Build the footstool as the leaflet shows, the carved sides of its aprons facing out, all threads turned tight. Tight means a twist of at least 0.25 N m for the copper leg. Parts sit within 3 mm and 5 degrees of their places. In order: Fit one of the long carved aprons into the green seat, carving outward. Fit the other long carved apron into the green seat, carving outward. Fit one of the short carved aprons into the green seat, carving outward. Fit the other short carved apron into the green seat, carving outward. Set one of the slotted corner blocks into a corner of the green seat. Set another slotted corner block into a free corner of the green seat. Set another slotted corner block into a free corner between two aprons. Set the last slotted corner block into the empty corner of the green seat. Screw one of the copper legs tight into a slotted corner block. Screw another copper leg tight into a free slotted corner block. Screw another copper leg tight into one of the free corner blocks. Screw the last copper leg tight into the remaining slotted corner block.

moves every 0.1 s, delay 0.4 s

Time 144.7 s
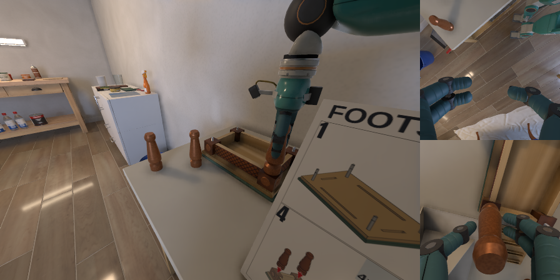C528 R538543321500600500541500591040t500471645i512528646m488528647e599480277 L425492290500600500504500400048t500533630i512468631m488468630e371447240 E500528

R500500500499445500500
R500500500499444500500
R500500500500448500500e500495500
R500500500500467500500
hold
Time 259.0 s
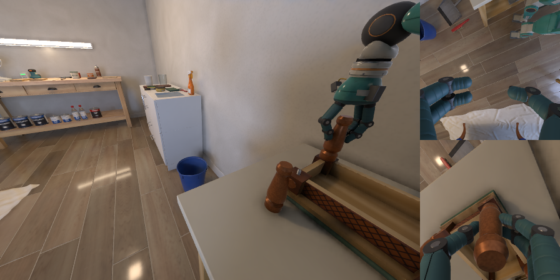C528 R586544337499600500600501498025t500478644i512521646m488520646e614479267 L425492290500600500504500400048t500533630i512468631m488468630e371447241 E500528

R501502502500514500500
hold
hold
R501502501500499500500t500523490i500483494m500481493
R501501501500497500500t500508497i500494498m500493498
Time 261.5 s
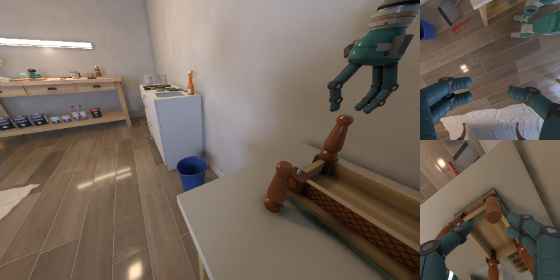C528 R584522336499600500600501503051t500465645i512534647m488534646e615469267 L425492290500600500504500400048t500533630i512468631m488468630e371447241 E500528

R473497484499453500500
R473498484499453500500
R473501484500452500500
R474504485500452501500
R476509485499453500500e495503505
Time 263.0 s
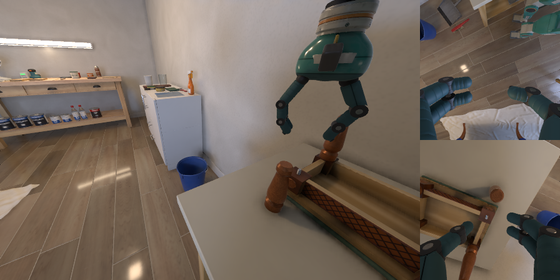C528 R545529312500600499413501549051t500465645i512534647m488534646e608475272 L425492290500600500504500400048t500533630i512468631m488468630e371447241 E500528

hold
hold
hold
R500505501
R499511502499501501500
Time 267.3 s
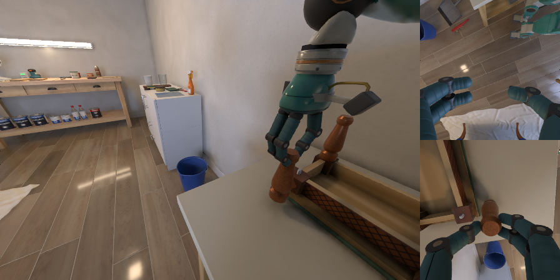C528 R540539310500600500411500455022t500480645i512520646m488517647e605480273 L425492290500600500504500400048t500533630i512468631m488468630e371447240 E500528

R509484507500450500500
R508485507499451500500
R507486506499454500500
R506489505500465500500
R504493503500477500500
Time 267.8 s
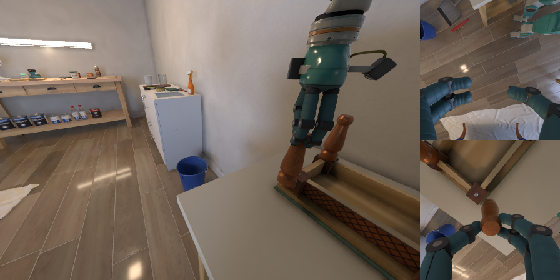C528 R544531313500600500481500402021t500480645i512520646m488517646e607473273 L425492290500600500504500400048t500533630i512468631m488468630e371447241 E500528

R502496502500488500500
hold
R500500500
hold
hold
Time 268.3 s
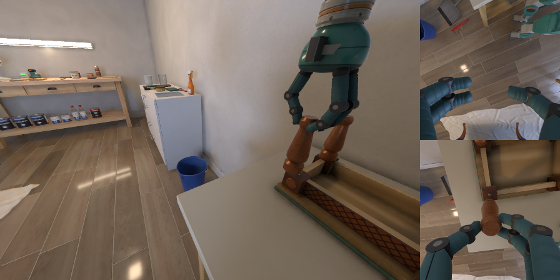C528 R547525316501600500543500410021t500480645i512520646m488517646e608470272 L425492290500600500504500400048t500533630i512468631m488468630e371447241 E500528

hold
R507501502
R514502505499500501500
R518503506
R516503506
R510502504
R503500501
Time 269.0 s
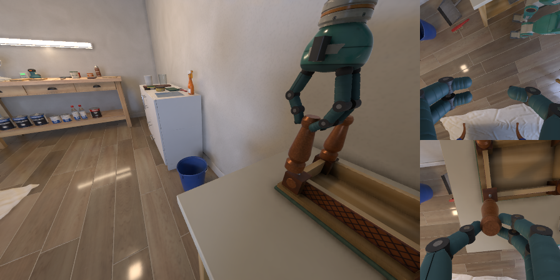C528 R549525317501600500544500410021t500480645i512520646m488517646e609470272 L425492290500600500504500400048t500533630i512468631m488468630e371447241 E500528

hold
hold
R500503500i500473488
R500505500
R499507500
R499506500e499499500
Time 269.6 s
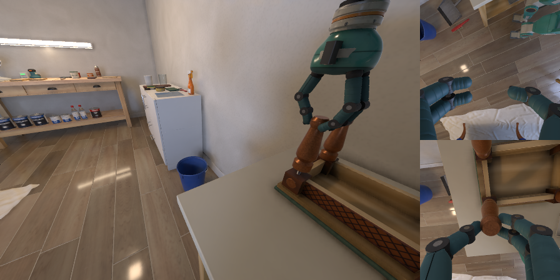C528 R555526319500600499545499410021t500480645i512520646m488517646e612470270 L425492290500600500504500400048t500533630i512468631m488468630e371447241 E500528

R500504500
hold
hold
hold
R500501500
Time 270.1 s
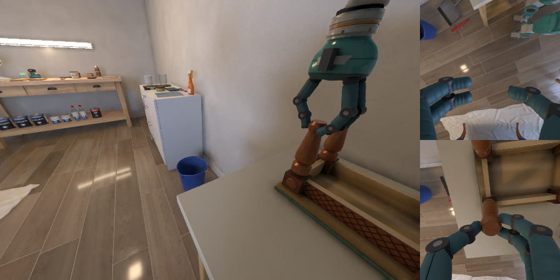C528 R554529319500600499545499410021t500480645i512520646m488517646e611471270 L425492290499600500504500400048t500533630i512468631m488468630e371447241 E500528

R500502500
R500503500
R500503500
R500502500
hold
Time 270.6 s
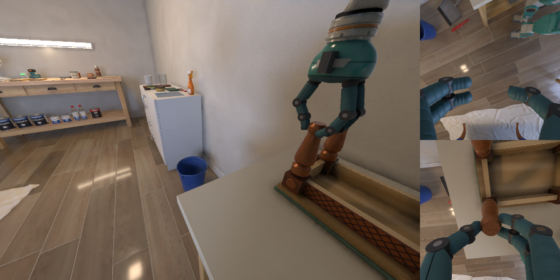C528 R555530319500600499544499410021t500480645i512520646m488517646e611471269 L425492290500600500504500400048t500533630i512468631m488468630e371447241 E500528

hold
R501501500500512500500
R501501500500526500500
R501501500500541500500
R501501500500553499500
R502501500500559499500
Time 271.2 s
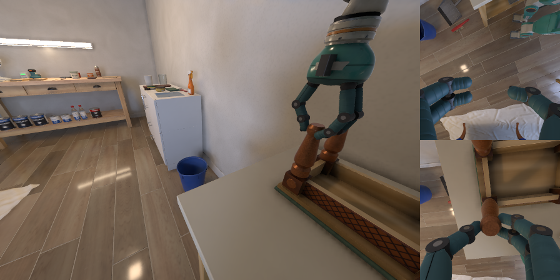C528 R554531319500600499545499410021t500480645i512520646m488516646e611472270 L425492290500600500504500400048t500533630i512468631m488468630e371447240 E500528

R502501500500561499500e501499500
R502501499500561499500
R502501498500561499500
R502501498500560499500
R502501498500561499500
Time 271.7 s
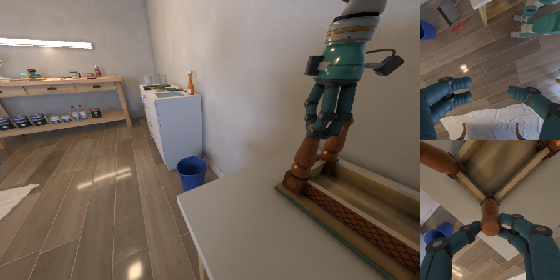C528 R555531319500600499469499405021t500480645i512520646m488516646e611473270 L425492290500600500504500400048t500533630i512468631m488468630e371447240 E500528

R501501497500561499500e501498499
R501501497500561499500
R500501497500561498500
R500501497500561498500
R499501497500560499500
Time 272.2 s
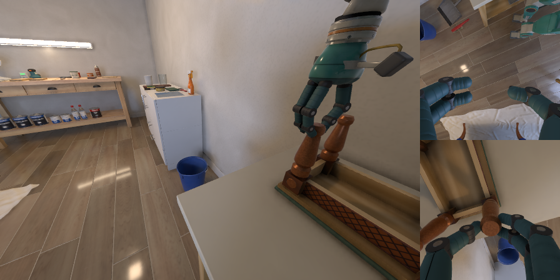C528 R555530319500600499401499486021t500480645i512520646m488517646e612473269 L425492290500600500504500400048t500533630i512468631m488468630e371447240 E500528

R499501497500560499500
R499501497500561499500e500499500
R498501498500561499500
R498501498500561499500
R498501498500560499500
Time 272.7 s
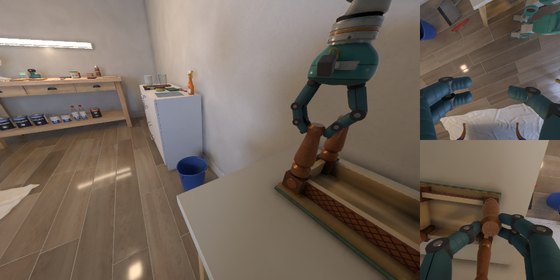C528 R556531319500600499443501582021t500480645i512520646m488517646e612473269 L425492290500600500504500400048t500533630i512468631m488468630e371447241 E500528

R498501499500560500500e499500501
R498500500500560500500
R498500500500560499500
R498500501500561499500
R498500501500561500500
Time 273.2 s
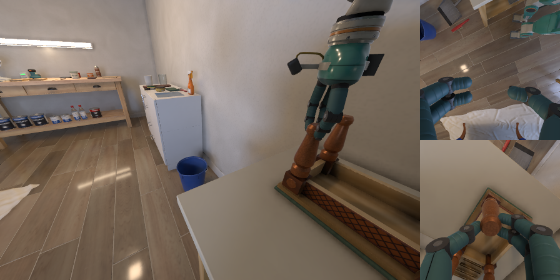C528 R555531318500600499550501587021t500480645i512520646m488516646e612473269 L425492290500600500504500400048t500533630i512468631m488468630e371447241 E500528

R499500501500556500500e500499501
R499500501500535499500
R500500501500514499500
hold
hold
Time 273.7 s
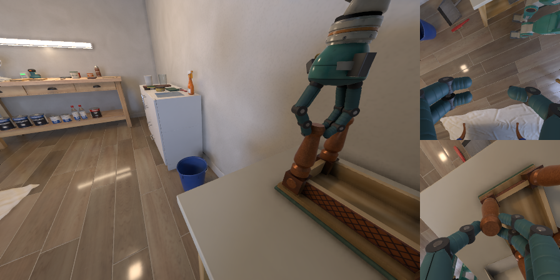C528 R555531318500600499600500494021t500480645i512520646m488516646e612474269 L425492290500600500504500400048t500533630i512468631m488468630e371447241 E500528

R500501500t500523490i500479492m500482493
R500501500500497500500t500508497i500493498m500494498
R500501500500489501500t500499500i500501500m500501500
R500501500500479501500t500498500i500502500m500502500
R500504501499463501500t500497500i500503500m500503500
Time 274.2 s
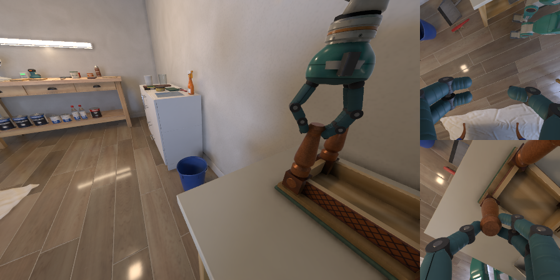C528 R554530318500600499593499463021t500480645i512520646m488516646e611473270 L425491290500600500504500400048t500533630i512468631m488468630e371447241 E500528

R500506501499449500500t500496500i500503500m500504500
R500507500500443501500t500494500i500505500m500510500
R500506500500442501500m500508500e500499499
R501506501500442501500m500505500e500498499
R500506501500441501500e500499500
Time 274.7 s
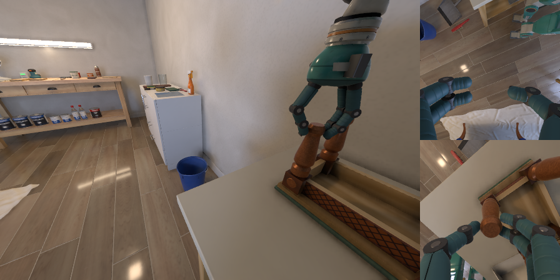C528 R555531318500600498600500504028t500476645i512524647m488520647e611474270 L425491290500600500504500400048t500533630i512468631m488468630e371447241 E500528

R500508500500441500500
R500506500500441500500
R501506500500442501500
R501507500499442501500
R501507500500441500500
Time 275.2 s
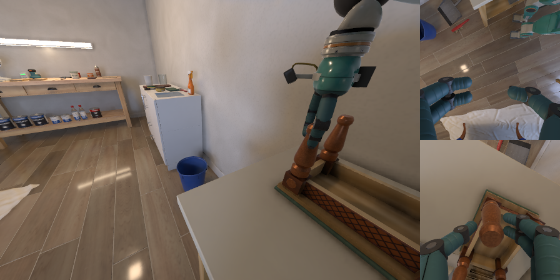C528 R554535319500600499544501590040t500471645i512528647m488528647e611474270 L425492290500600500504500400048t500533630i512468631m488468630e371447241 E500528

R500507500500441500500e500499500
R500507500500441500500e500498500
R500506501500441500500e500499500
R500507500499442500500e500501500
R500506500499442500500e500501500
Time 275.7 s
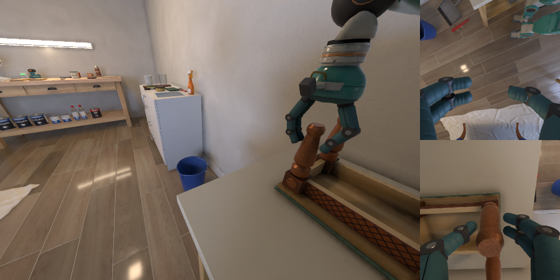C528 R555539319500600500441500581040t500471645i512528647m488528647e611476269 L425491290500600500504500400048t500533630i512468631m488468630e371447241 E500528

R500503500500442500500e500499500
R501501500500441500500
R500501500499441500500
R500501500499442500500
R500500500499442500500
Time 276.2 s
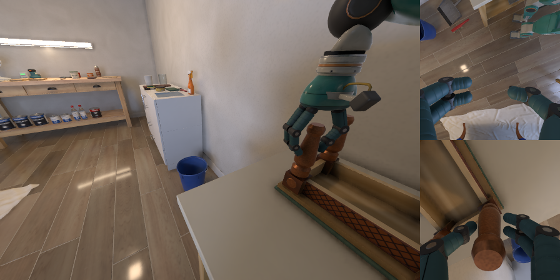C528 R555542319500600500401500486040t500471645i512528647m488528647e611476270 L425492290500600500504500400048t500533630i512468631m488468630e371447241 E500528

R500499500500441501500e500496500
R500500500500442501500
R500500500500441500500
R500501500499441500500
R500500500499446500500
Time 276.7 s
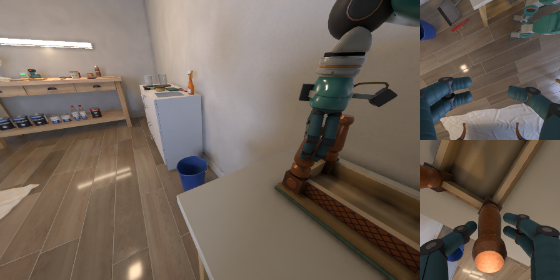C528 R555542319500600500466500406040t500471645i512528647m488528647e611476269 L425492290500600500504500400048t500533630i512468631m488468630e371447241 E500528

R500499500500466500500
R500500500500487500500
hold
hold
R500500500t500503501i500496500m500495500
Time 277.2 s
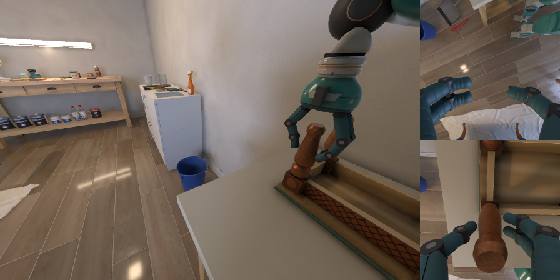C528 R555542319500600500562500421040t500471645i512528647m488528647e611475269 L425492290500600500504500400048t500533630i512468631m488468630e371447241 E500528

R500500500500501500500t500504501i500495500m500494500
Rt500505500i500495500
Rt500506500i500495500m500494500
Rt500501500i500495500m500494500
R500500500500501500500i500498500m500499500
Rt500514495i500492497m500490496
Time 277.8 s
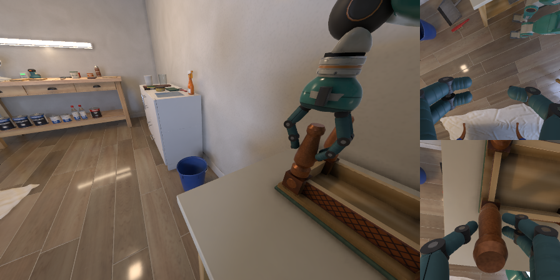C528 R555542319500600500565500424034t500473646i512525647m488525647e611475269 L425492290500600500504500400048t500533630i512468631m488468630e371447241 E500528

R500500500500503500500t500526489i500483494m500482493
R500500500500512500500t500534483i500476490m500475489e500496500
R500500500501524500500
R500500500501540500500i500476490m500475489
R500499500500552500500
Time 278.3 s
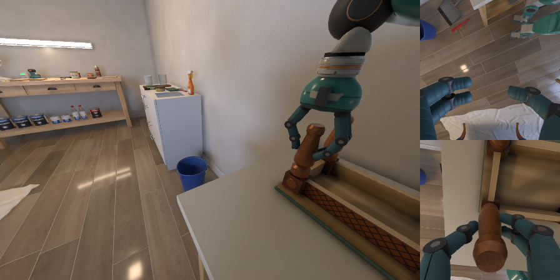C528 R555542319500600500565500424029t500475646i512521647m488521647e611475269 L425492290500600500504500400048t500533630i512468631m488468630e371447241 E500528

R500499500500556500500
R500500499501558500500
R500500499501558500500e501499500
R500499500500559500500
R500499500500558500500
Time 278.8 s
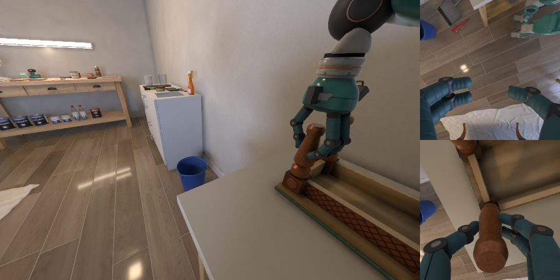C528 R555542319500600500515500401026t500477645i512521646m488520646e611475269 L425492290500600500504500400048t500533630i512468631m488468630e371447241 E500528

R499500499501558499500
R499500499501558499500
R499499500500559500500
R499499500500558500500e500500500
R499500500501558500500
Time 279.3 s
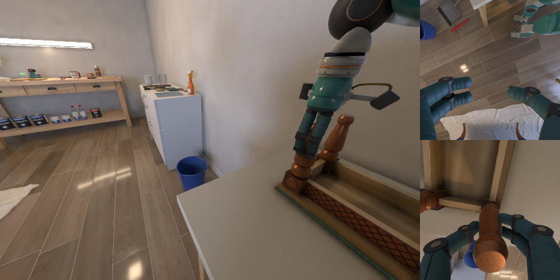C528 R555542319500600500420500440026t500477645i512520646m488520646e612475269 L425492290500600500504500400048t500533630i512468631m488468630e371447241 E500528

R499500500501558499500
R499499500500558499500
R499499500500558500500
R499500500501558500500e500500500
R499500500501558500500
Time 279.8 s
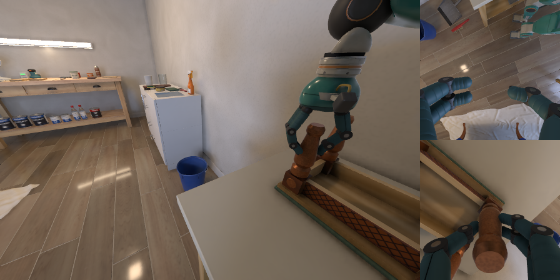C528 R555542319500600500409500542026t500477645i512520646m488520646e611477269 L425491290499600500504500400048t500533630i512468631m488468630e371447241 E500528

R499499500500558500500
R499499501500558500500
R499500501500558500500
R499500501500558500500
R500499501500559499500e499500500
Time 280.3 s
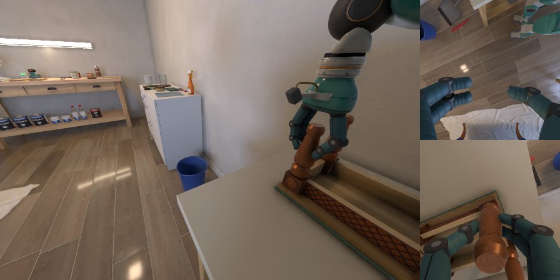C528 R555542319500600500493500600026t500477645i512520646m488520646e612478269 L425491290499600500504500400048t500533630i512468631m488468630e371447241 E500528

R500500501501559499500
R500500500501559500500
R500500500501558500500
R500500500500554500500
R500499500500535500500
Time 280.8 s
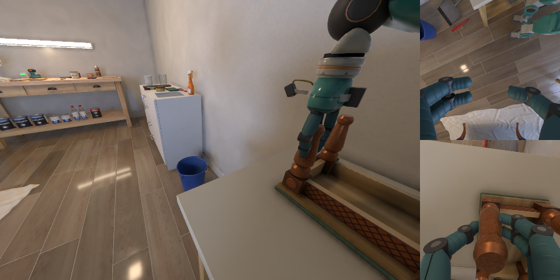C528 R555543319500600499584500554026t500477645i512520646m488520646e611480269 L425492290499600500504500400048t500533630i512468631m488468630e371447241 E500528

hold
hold
hold
hold
hold
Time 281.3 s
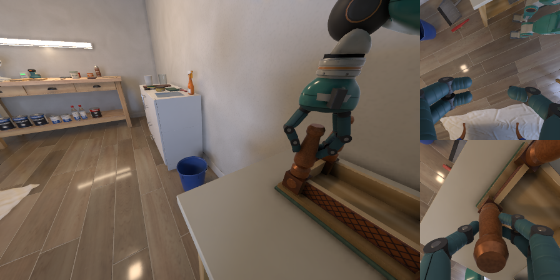C528 R555543319500600500593500464026t500477645i512520646m488520646e611482268 L425492290500600500504500400048t500533630i512468631m488468630e371447241 E500528

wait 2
Rt500517494i500488496m500487496
R500499500500498500500t500501500i500499500m500499500
R500499500500490500500t500499500i500501500m500501500e501495501
R500499499500479500500t500498500i500502500m500502500
R500499500500463500500t500497500i500503500m500503500
R501500500499450500500t500497500i500503500m500504500
R501500500499443500500
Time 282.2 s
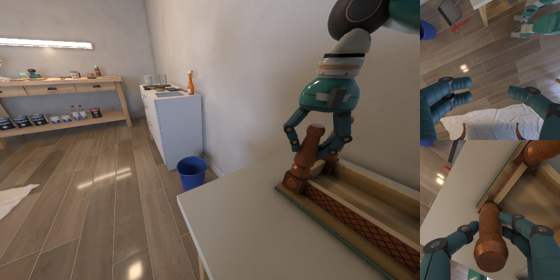C528 R555543319500600500594500465029t500476646i512522646m488522647e611482268 L425492290500600500504500400048t500533630i512468631m488468630e371447240 E500528

R500500500499442500500i500502500m500503500
R500500500500442500500t500499500i500502500e500494500
R500500500500442500500
R500500500499442500500
R500501500499441500500
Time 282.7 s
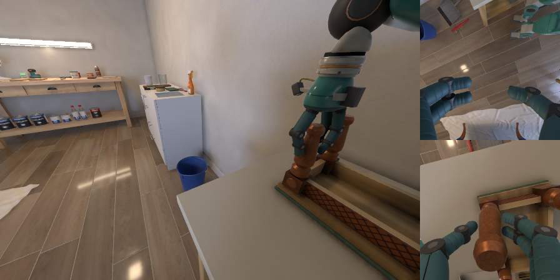C528 R555542319500600500590500544037t500472646i512526647m488526647e611480269 L425492290500600500504500400048t500533630i512468631m488468630e371447241 E500528

R500500500499442501500
R500499500499442500500e501495501
R500500500500442500500
R500500500500442500500
R500499500500441501500
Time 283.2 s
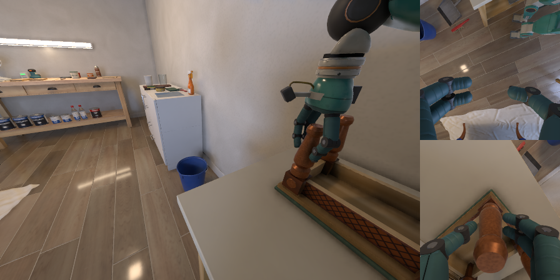C528 R555543319500600500503500600039t500471646i512527647m488527647e611479269 L425492290500600500504500400048t500533630i512468631m488468630e371447241 E500528

R500500500499441500500e499495500
R500500500499442500500
R500499500499442500500
R500501499499441500500
R500500500500442500500
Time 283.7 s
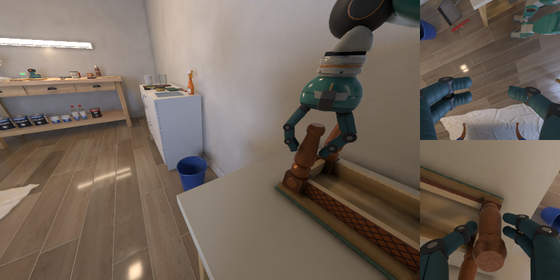C528 R555542319500600500413500550039t500471646i512527647m488527647e612477269 L425491290500600500504500400048t500533630i512468631m488468630e371447241 E500528

R500500501500442500500e501496500
R500500500500442500500
R500500500499442500500
R500499500499442500500
R500500500500441500500
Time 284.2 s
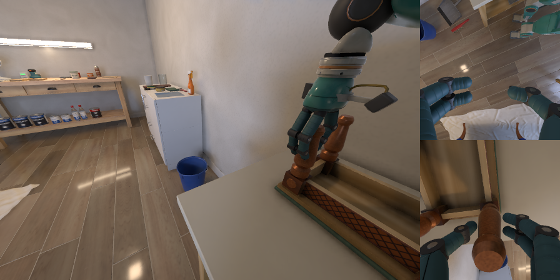C528 R555542319500600500415500448039t500471646i512527647m488527647e611476269 L425492290500600500504500400048t500533630i512468631m488468630e371447241 E500528

R500500500500441501500e500496500
R500500500499441500500
R500499500500446500500
R500501500500466500500
hold
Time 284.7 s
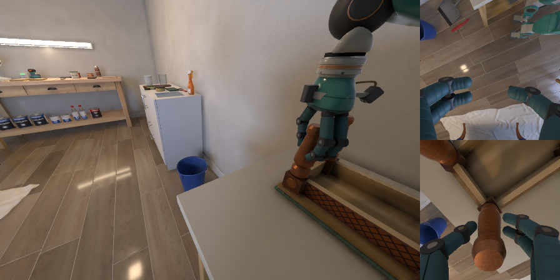C528 R555542319500600500506500400039t500471646i512527647m488527647e612475269 L425492290500600500504500400048t500533630i512468631m488468630e371447241 E500528

R500500500500498500500
hold
hold
hold
hold
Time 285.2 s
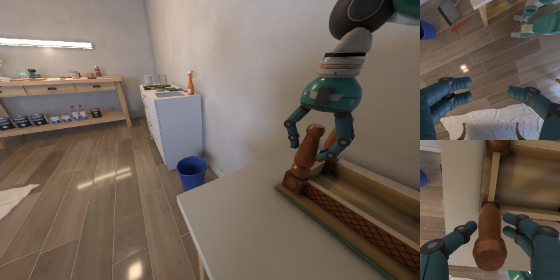C528 R555542319500600500564500423039t500471646i512527647m488527647e612474269 L425492290500600500504500400048t500533630i512468631m488468630e371447241 E500528

R500501500
hold
R500501500
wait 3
Rt500505500i500495500m500494500
hold
Rt500505500i500495500m500494500
R500500500500501500500t500499500i500495500m500494500
Rt500499500i500495500m500499500
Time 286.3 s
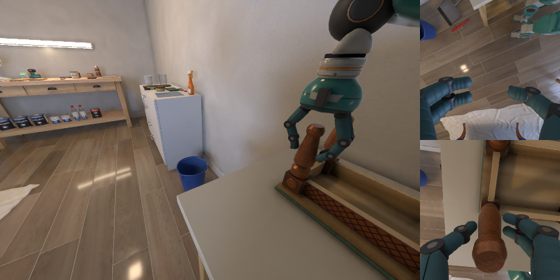C528 R555543319500600500564500423039t500471646i512527647m488527647e612475269 L425492290500600500504500400048t500533630i512468631m488468630e371447241 E500528

Rt500508498i500496499m500495498
Rt500522493i500488496m500486495
R500500500500503500500t500526489i500484493m500482493
R500500500500513500500t500524490i500483494
R501500500500524500500t500524490i500482493m500482493
R501500500500539500500t500526489i500481493m500480493
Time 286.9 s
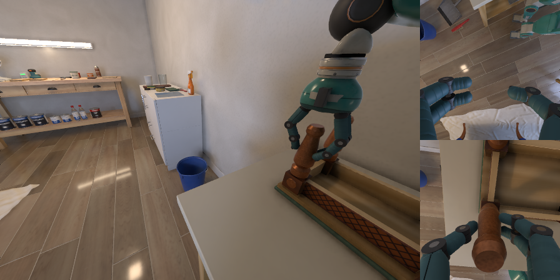C528 R555543319500600500563500422030t500474646i512521647m488521647e612475269 L425492290500600500504500400048t500533630i512468631m488468630e371447241 E500528

R500500499500551500500i500480493e500499500
R500500499500557500500t500529486i500478491m500477491
R501500499500558500500t500532484i500476490m500475490
R500500499500558500500t500533484
R500500499500558499500i500476490
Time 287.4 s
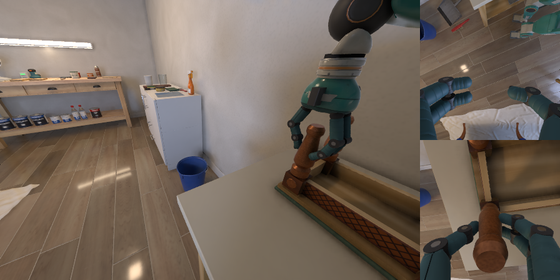C528 R555543319500600500533500406027t500477645i512521646m488520646e612475269 L425492290500600500504500400048t500533630i512468631m488468630e371447241 E500528

R500500499500558499500e500499500
R500500499501558500500
R500500499501558500500
R500500499500558500500
R500500499500557500500
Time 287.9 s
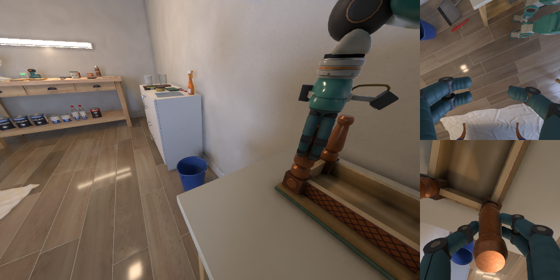C528 R555543319500600500434500425026t500477645i512520646m488520646e611476269 L425492290500600500504500400048t500533630i512468631m488468630e371447240 E500528

R499500499500558499500
R499500499500558499500e499500501
R499500499501557500500
R499500499501558500500
R499500500500558500500
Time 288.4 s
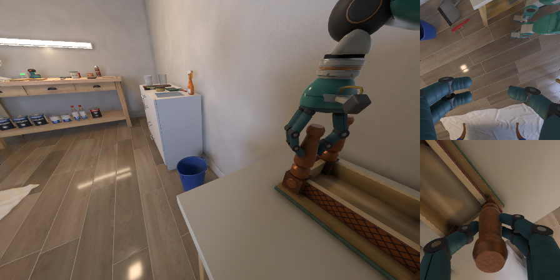C528 R555543319500600500402500522026t500477645i512521646m488520646e612477269 L425492290500600500504500400048t500533630i512468631m488468630e371447240 E500528

R499500500500558500500
R499500500500558500500e499501501
R499500500500557500500
R499500500500558500500
R500500500500558500500
